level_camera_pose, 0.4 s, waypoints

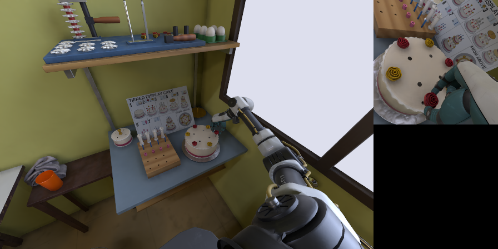R 173 556 592, 0 100 0, -92 0 38, 14, tips 16 25 124, 16 63 126, 7 45 63, -10 43 56, -22 42 51. Base. Head -32 40. Camera 699, 0 65 76, 100 0 0
R543639398500600500408500538014t500500500i500500500m500500500r500500500l500500500 B500500500 E500500

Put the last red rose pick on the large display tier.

R543642398500600499407500537000t501513497i502486495m500499500 E501501
